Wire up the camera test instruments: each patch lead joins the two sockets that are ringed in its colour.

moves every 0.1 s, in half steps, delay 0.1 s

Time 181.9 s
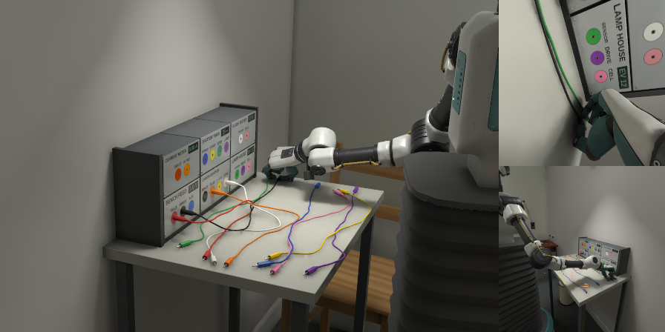C517 R527647711497580560402486513001t517535607i518559608m506543574r490540566l479539559e617595637

Rt500498499i500499499
Rt501500498i501497498m500500499r500500499l500500499
Rt501503497i501495497m500500497r500500497l500500497
R502496497t501505497m500500497
R505496496t501506498i501495498m500500497r500500497l501501497
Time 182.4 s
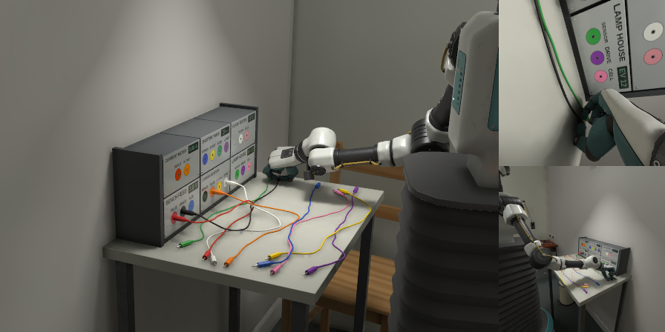C517 R527647711497580560402486513001t518534606i519557607m506543571r491540564l479539557e617595637

R512494494m500500497r500500497
R520494490m500500497l501501498
R521496489t501507497i501494498m500500497r500500497l500500498
R517500491m500500497l500500498
R511500493m500500497r499500497l500500498
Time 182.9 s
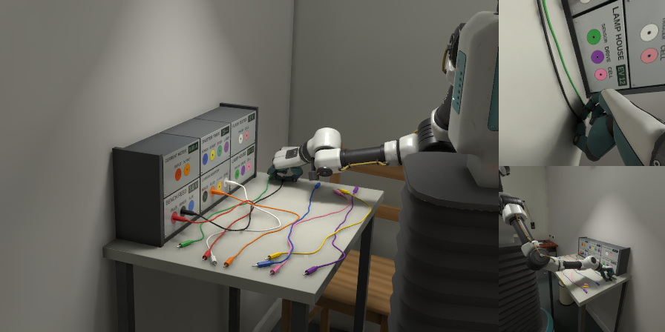C517 R531647710497580560402486513000t518535606i519557608m506543566r491540560l479540554e623594638

hold
Rt500503498i500497498r500500499
Rt500499500i500499500m500500502r501500501l500500501
Rt500498500i500502500m500500502
Rt500496500i500504500
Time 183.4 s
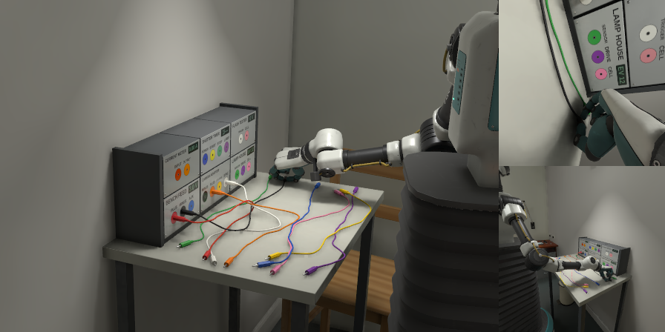C517 R531647709497580560402486513001t517534606i519558608m506543566r491540559l479541553e624594638

Rt501495501i500505500
Ri500503500
Rt501497501
hold
hold
Rt501498501
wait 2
R501498498504502498500t501498501
R501498498509504495500
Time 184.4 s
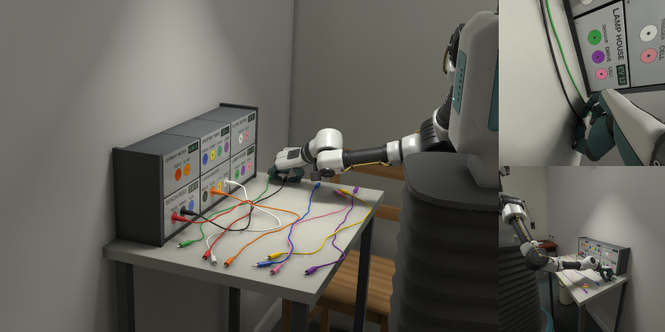C517 R532647709497580560402486513008t517530606i519562608m506543566r491540559l479541553e623594638

R498500499519506489500t501498501
R500500500525510487500
R498502499529510485500
R499502502527510485500
R497502500523508487500
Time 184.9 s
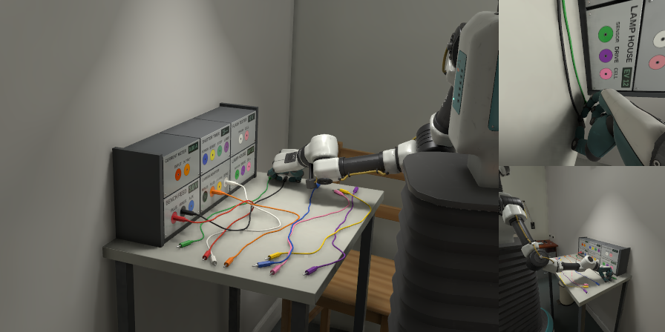C517 R532647710508568573402493518009t517529606i519562608m506543566r491540559l479541553e618598632

R500502500517506491500
hold
R500502500504502498500t502500501
hold
Rt501504501i499495500m500500508r499500507l500498506
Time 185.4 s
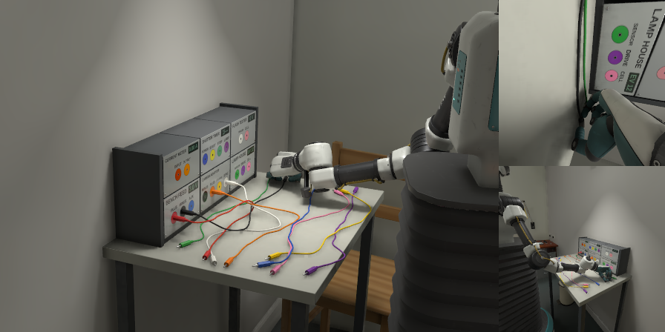C517 R532647710515560579402497521008t517529606i519562608m506543566r491540559l479541553e615599630

Rt500505500
Ri500495500
Rt501504500i501495500
Rt501500500i501495500
Rt501500499i500498499
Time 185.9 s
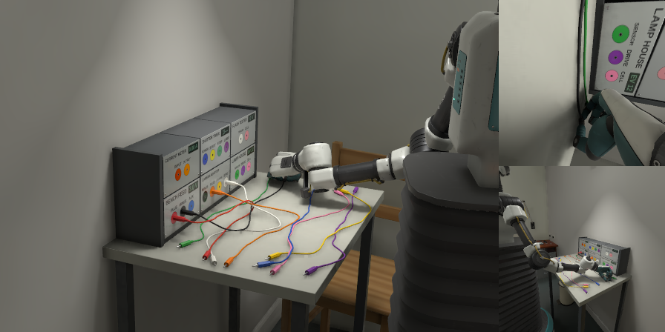C517 R532647711515560579402496521001t517534607i519557608m506543574r490540566l478539559e615599630

Rt501503498i501497497m500500498r500501498l501501498
Rt501505497i501495496m500500497r500500497
Ri501495497m500500497r500500497l501501497
R502500497t501505498i501493497m500500497r500500497
Rm500500497r500500497l500500498
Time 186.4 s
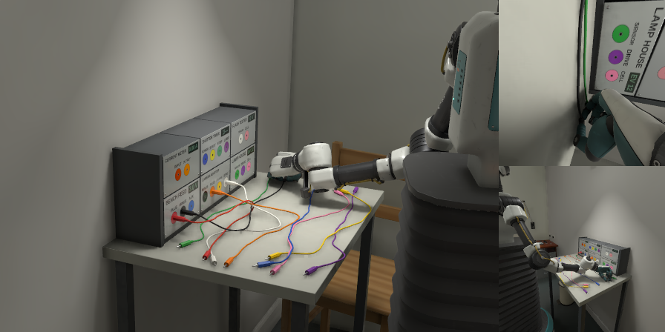C517 R532647711515560579402496521001t517534605i519557607m506543571r490540563l479540557e615599630

Rm500500497r500500497l500500498
hold
Rm500500497r500501497l500501498
hold
R501498498t501507497i502491496m500500497r500501498l500501498
R501494498t501508496i502491495r500501498l500501498
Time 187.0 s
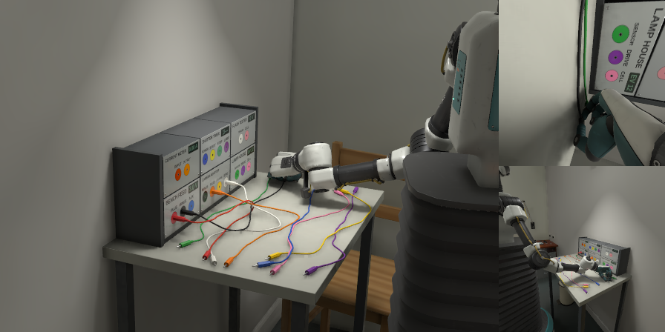C517 R532647711515560579402496521001t517534606i518557608m507543566r490541558l479541553e615599630

R501482498500496500500t501509496i502490495m500501498
R500468497501490498500r499501499
R494454485502480497500t501506497i501492496m500501499r499501499
R486448469501474496500t501504498i500495497m500501499r499502499
R475452448501468496500r500501500
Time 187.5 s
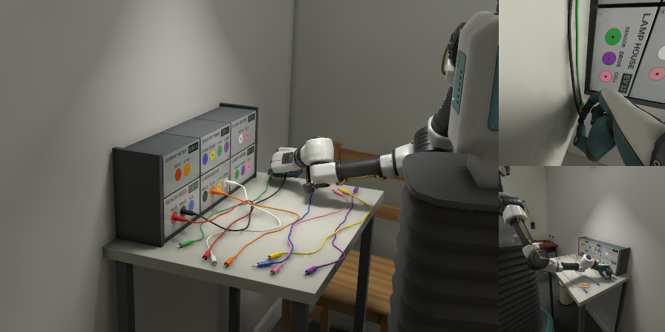C517 R531641709509559580401498512001t517534606i520556608m507545563r490542556l478542551e621598633

R464460426501464496500
R456468410501462493500m500500501
R451474404501462493500
R448478401502460494500
R449482400501460496500
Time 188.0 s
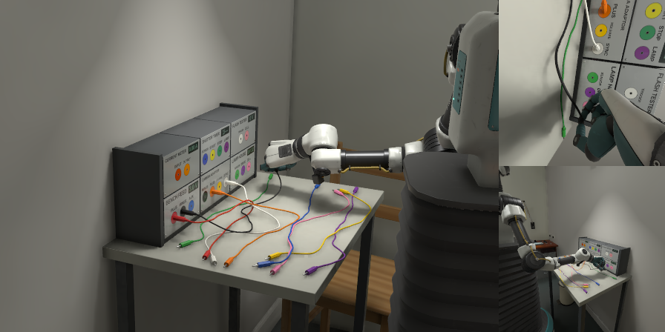C517 R520633690487559580402503481001t518534606i519556608m506545564r490543556l478542551e624600629

R449482400499460494500t500505498i500494497
R450482401501462493500t501506497i501493496m500500499
R450484401502460494500t501507497i501492496
R449488400502460494500t501508496i502491495
R450488401502460494500t501509495
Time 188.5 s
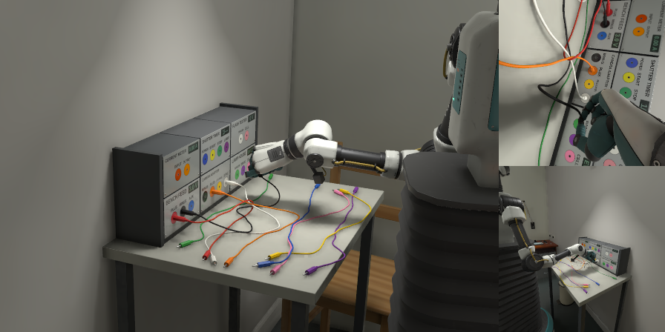C517 R507630665463559572414508450002t518534607i519556608m507545563r490543556l478542551e618606619

R450490401501462493500t501510495i502490494
R450492401499460494500
R450496405499460494500
R452502415501460493500
R457510431502462494500
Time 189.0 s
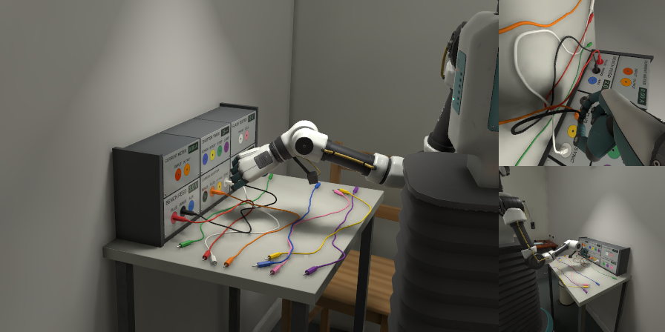C517 R494628640445561557436512424001t517534606i522556608m507545563r490543556l478542551e607608607

R464520455501464496500
R472526481501468496500
R480524497500474497500
R486518502500482497500
R492510501t501506497i498493495
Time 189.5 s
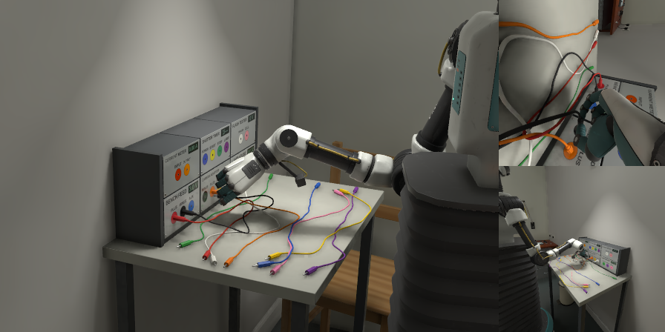C517 R486634632434563541459515410001t517534606i522556608m507545563r490543556l478542551e599606610

Rt502504499i498495497
R502498497500498500500t502504498
R502496497t501504498i501495497
R501496498500500500500m500500501
hold
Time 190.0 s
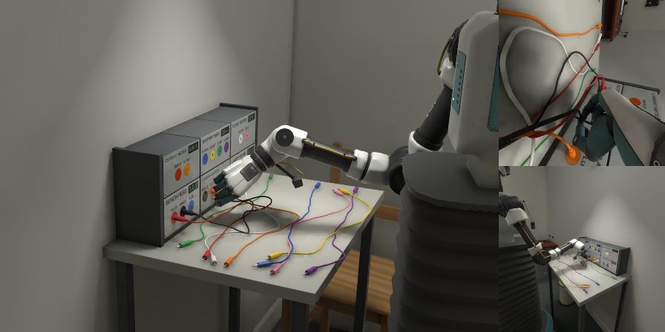C517 R485635632433563539462516409002t518534607i519556608m507545563r490543556l478542551e598606610

hold
R497498500504498505500
R493496502506496512500
R492498504506494515500
R489496504505496514500
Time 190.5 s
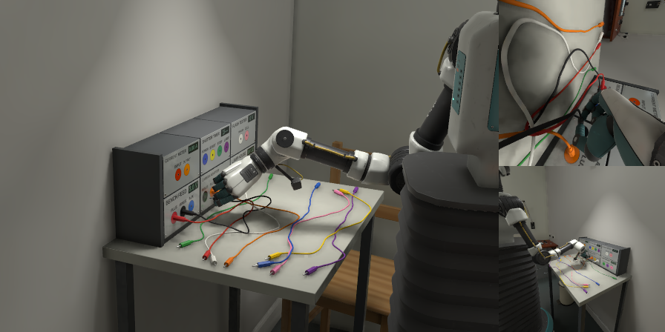C517 R483635633429558539463516409002t518534607i519556608m506545564r490543556l478542551e599606611

R489496504504496508500
R488496503
R490496503
R493496499
hold
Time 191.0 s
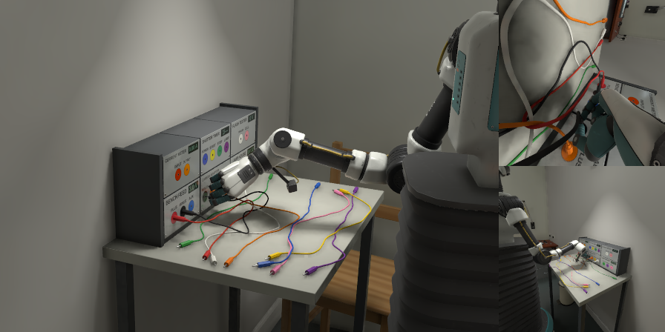C517 R480635634426555539464516408002t518534607i519556608m506545564r490543556l478542551e598605611

hold
hold
hold
R497496500t500506497i501493497
R495496504t500507497i501493496m500500499
R492494504t500508496i501492496
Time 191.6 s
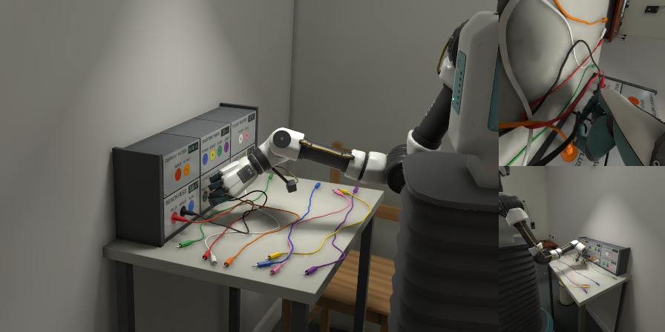C517 R480635634426555539464516408002t518534606i519556608m506545564r490543556l478542551e597605611

R490494503t500509496i502491495
R490494503t500511495i502489494
Rt500512494i502488493
Rt500513493i502487491
Rt501515492i503485490
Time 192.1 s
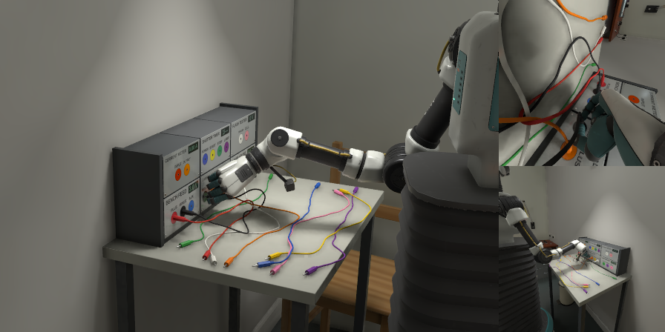C517 R479635635426555539464516408001t518534606i520556608m507545563r490543556l478542551e596604611

Rt501514493
hold
hold
R500496500t501510495i502489494
R501496498t500503499i500497499
R505498496t500499500i500501500
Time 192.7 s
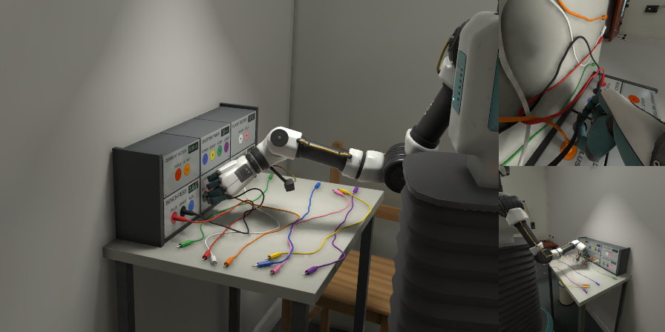C517 R479635635426555539464516408001t517534606i518556608m507545563r490543556l478542551e596604611

R511500493t500496502i500503500
R523502487t500496500i500504500
R532504482t500503499i500497499m500499511r500497510l501497508
R532504482t501508497i501493497m500498510r500498508l501498507
R521502489t500504500i500495500m500499509r500499507l500499506
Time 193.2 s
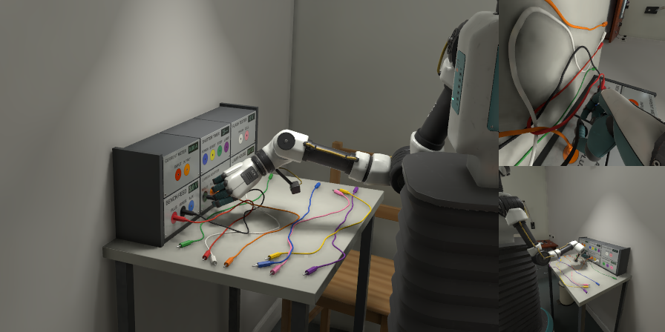C517 R484636632426555539464516408000t517535606i519555607m507543571r490540563l479539557e602606610

Rt500497500i500496500
Ri500496501
Ri501495499
Ri501495499
R498496499t501504499i501497498m500501499
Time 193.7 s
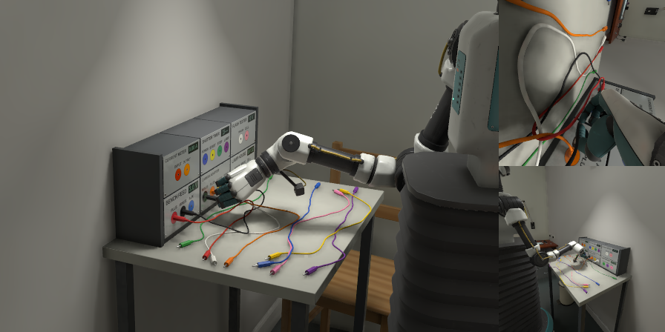C517 R485636632426555539464516408000t517532606i520549608m507543574r490540566l478539559e603607610

R496494499t500504500i500498499m500501500
R492494501t500504500
R488494503t500505501
R482494507t500504499i501496498m500500499
R479494507t501508497i502492495m500500497r500500497l501500498
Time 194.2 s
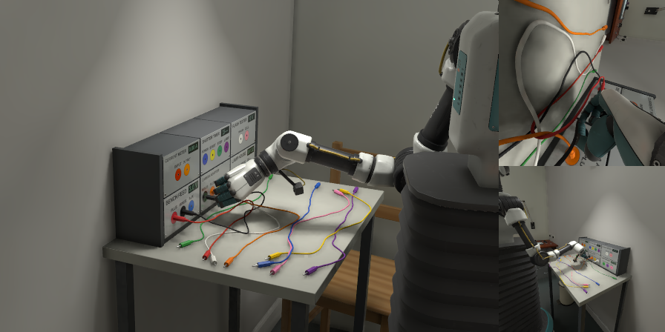C517 R484636632426555539464516408000t518536605i520549607m507544573r490540565l478539559e601606610

R477492507t501511494i503488492
R474494508i502489493m500500497r500500497l501500497
Rt500511496m500500497r500500497
Rm500500497l501500498
Rm500500497r500500497l500500498
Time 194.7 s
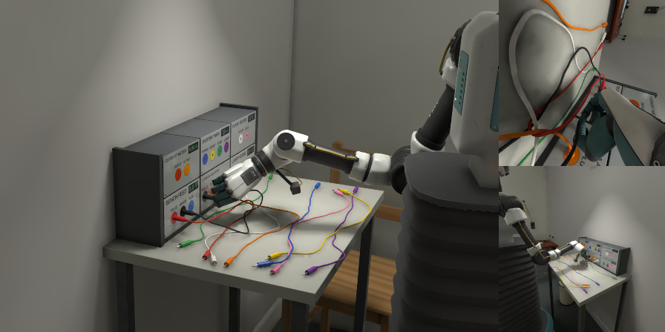C517 R483636633426555539464516408000t519536604i520549606m507544568r490540560l479540555e599606610

Rm500500497l500500498
Rm500500497r500501497l500500498
R489494504t500509497i502491495m500500499r500500499
R497496500t499504500i500500499m500500502r500500502l500500502
R502496497t499498501i499509501m500497505r500499504l500499506
R505498496t499496502i498512502m499499507
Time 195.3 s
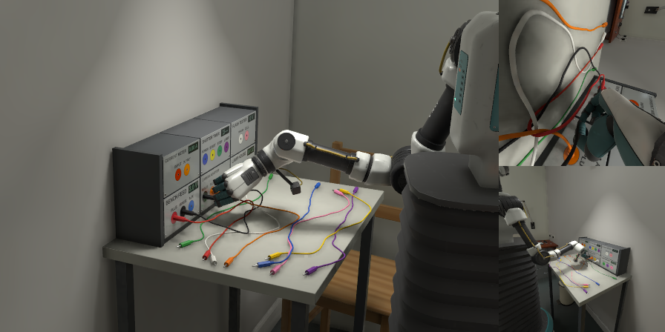C517 R483636633426555539463516408000t518537605i520550606m507544567r490540560l479539554e600606610

R505494496t499495502i498512502r500500502
R504490495t499496502i499506501m500501504r500500502
R504476495500504500500t500499500i500501500m500501502r500500502l500500501
R508466496499508502500r500500502
R515460507498516503500t500499500i500501500r500500502
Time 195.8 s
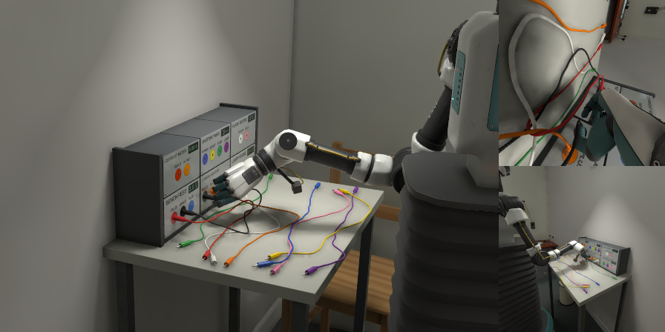C517 R484634632427555540462516409006t517532607i518562608m506543574r490540564l478539559e602607610

R525460527498524503500t500499500i500501500
R534470551496532502500r500501501
R538480575496536505500
R540492592496538505500
R540496599496538505500
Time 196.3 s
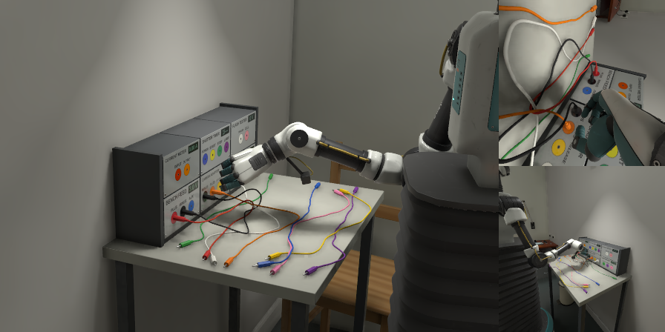C517 R491627644436555554441511420007t517531606i518563608m506544574r490540566l478539560e610606616

R540500602495538504500
R543504601495540504500
R541502600496540505500
R541506600496540505500
R538506601496538505500
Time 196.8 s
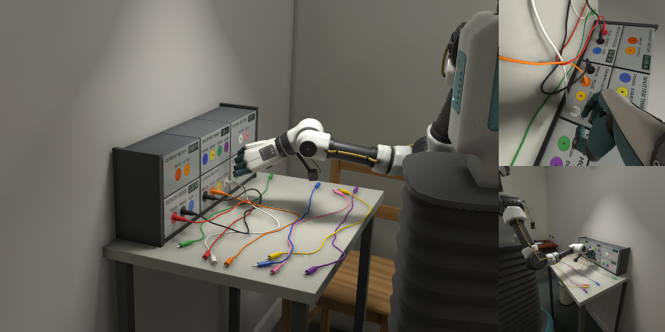C517 R502628671455556570418506443007t517531606i518563608m506544574r490540566l478539560e617602627

R540510602496540505500
R540510602496540505500
R541512600496540505500
R541514600496540505500
R539518596496538505500
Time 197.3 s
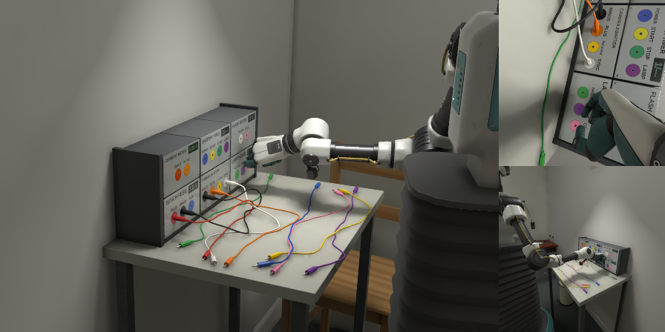C517 R513631697478557579404501473007t517531606i518563608m506544574r490540566l478539560e618597634

R535522585496536505500
R529526568495534504500
R518526545498528503500
R508522522499518502500
R505514506500510500500
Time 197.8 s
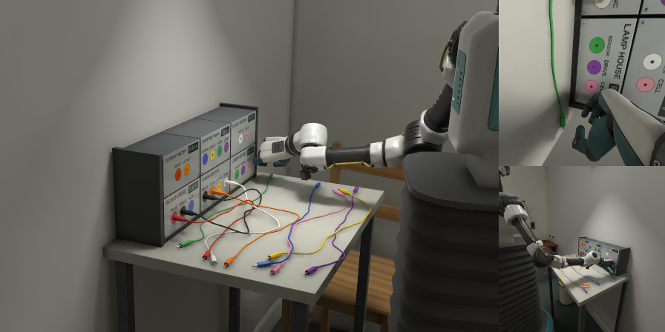C517 R521638715499560580400497501007t517531606i518563608m506544574r490540566l478539560e611596635

hold
R501498498
hold
hold
R500502497
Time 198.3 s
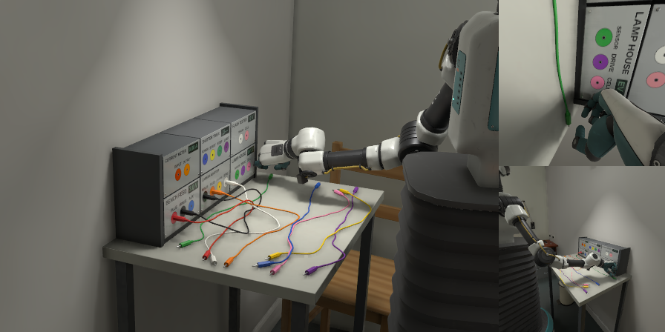C517 R521640716501560580400497504007t517531606i518563608m506544574r490540566l478539560e610596634

R498510496499498502500
R498518496499496502500
R498522496
R500522497502498501500
R500520497
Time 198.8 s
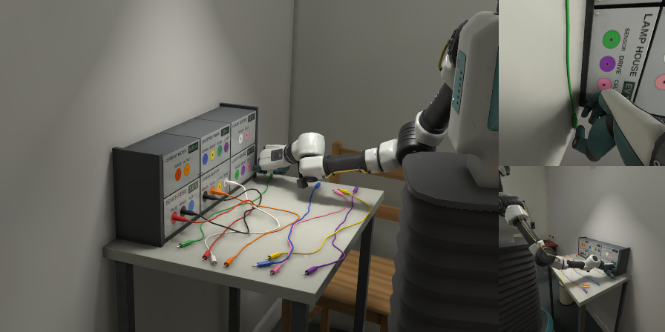C517 R520645716499560580400496502007t517531606i518563608m506544574r490540566l478539560e607596633

R501514498
R500508497
hold
hold
hold
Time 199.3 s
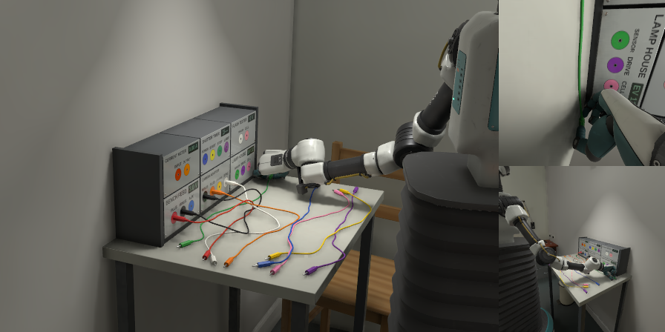C517 R520647716499560580400496501007t516531606i518563608m506544574r490540566l478539560e606597632

Rt501505501i500495500
Rt501505500
Ri500495500
Ri501494500
Rt501498500i500498499
R504500498t501501498i501497497m500500498r500500499l501501499
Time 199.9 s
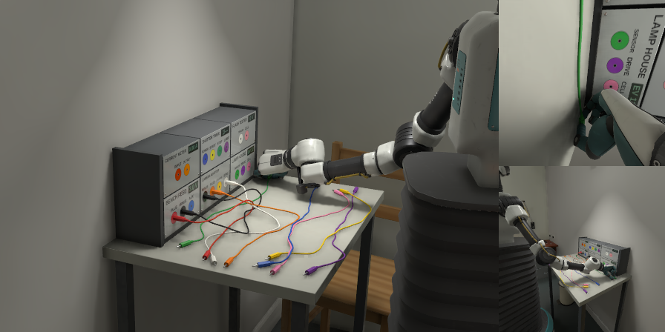C517 R520647716498560580400496501001t517535607i518558609m506544574r490540566l478539560e606596632

Rt501504497i501495496m500500497r500500497l501501497
Rm500500497
Rt502505498i501495498m500500497r500500497l501500497
Rm500500497r500500497
Rm500500497l500500498
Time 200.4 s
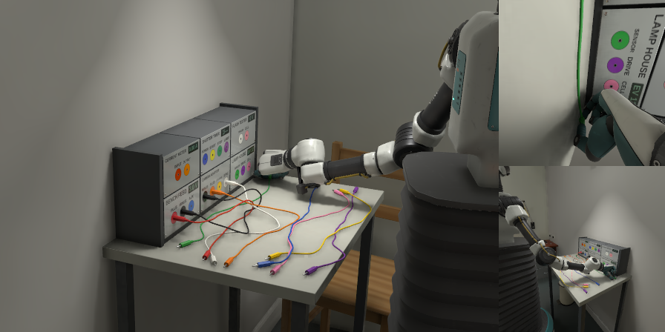C517 R520647716498560580400496501001t517535605i519557607m506544570r491540562l479539556e606597632

Rt501506498m500500497r499500497l500500498
hold
Ri501494498m500500497r500501497l500501498
R502496497t502508496i501492497m500500497l500501498
R502492497m500500497r500501498
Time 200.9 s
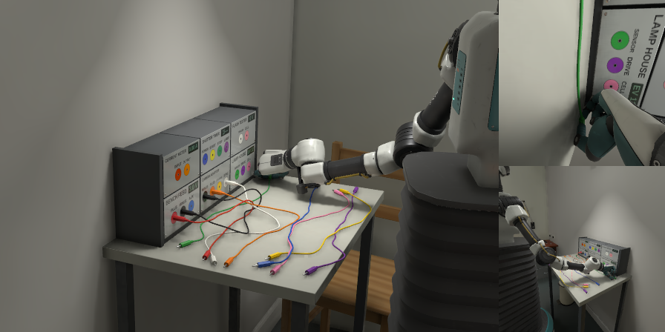C517 R520647716498560580400496501001t517535606i519557607m506544566r490541558l479540553e606597632

R503482500500496497500t502509496i502491496m500501498r499501498l500501499
R501466498501490498500t501507497i501494497l500501499
R499450494502482497500t500504498i500496498m500501499r500501499
R501442488502474494500r500501500
R496438482502466494500
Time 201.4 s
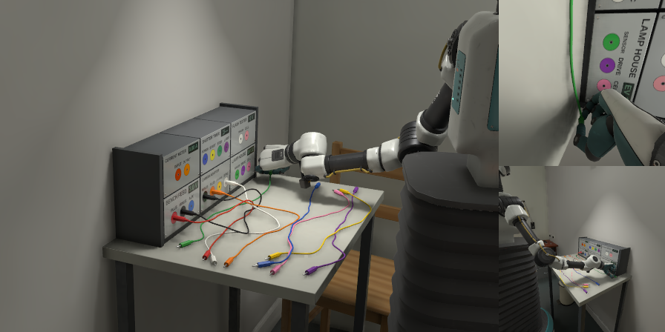C517 R520640715493560580400498493001t517535606i518557608m506545563r490542556l478542551e613595636

R495440474502462494500m500500501
R493444467502460494500
R491446463501458493500t501505497i501496498
R489452461501458493500t501506497i501495498
R489458459501458493500t501507496i501494497m500500499
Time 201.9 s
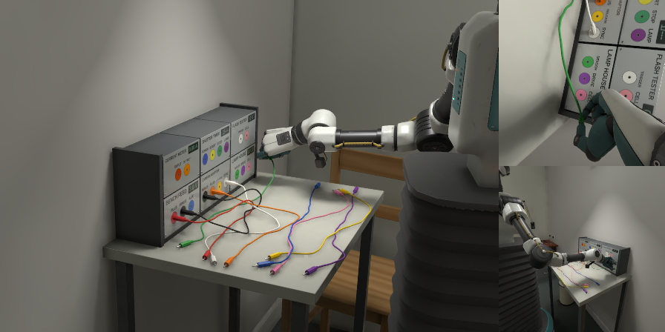C517 R518627708470559575408503461001t517535606i519557608m506545564r490543556l478542551e624586647

R490466454502458491500t501508496i501493497
R489468449503458492500t501509496i501492496
R487476445502460494500t501510495r500501499
R486486436501460493500
R481500430501462493500i502491495
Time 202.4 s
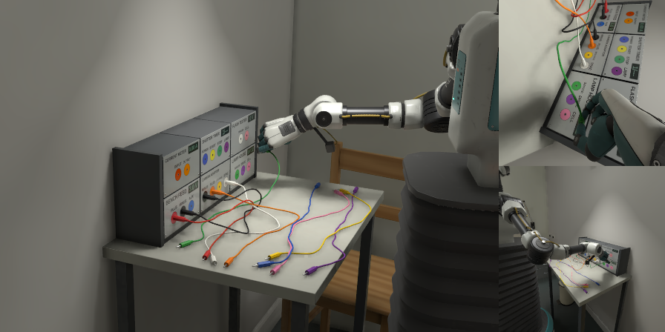C517 R514620696450560562428510432001t517535606i518557608m506545563r490543556l478542551e628576654

R479518423501466493500
R478538430501472496500t501508496i501493496
R477550444501476496500t501505497i501495498
R479552466501476496500t501505498i501496498
R478544486501476496500
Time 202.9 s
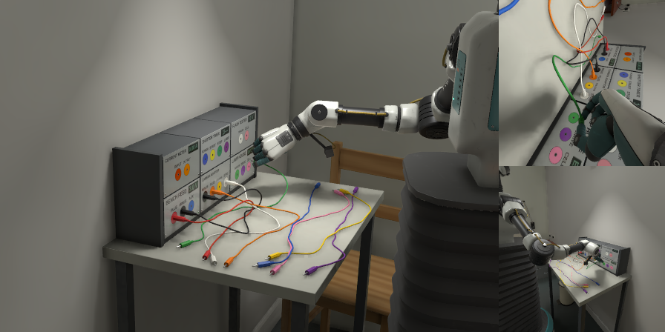C517 R508630679437562547450514414001t517535606i519557608m506545563r490543556l478542551e621585648

R482532497501478496500m500500501
R487520500500484497500
R493510499500490497500r500500501
hold
hold
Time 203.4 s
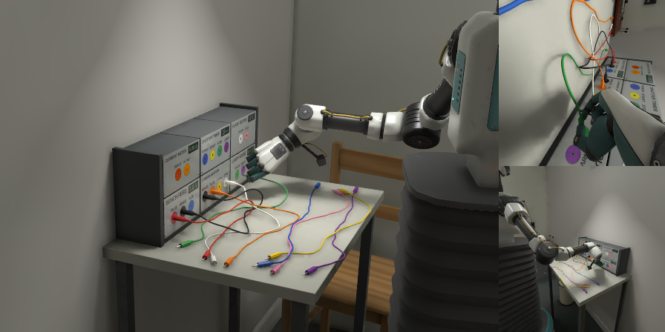C517 R504636679433564539462515409001t517535606i519557608m506545563r490543556l478542551e613586645

hold
R497496500504498505500
R492496504505496509500
R486496505504496511500
R485494503504496508500
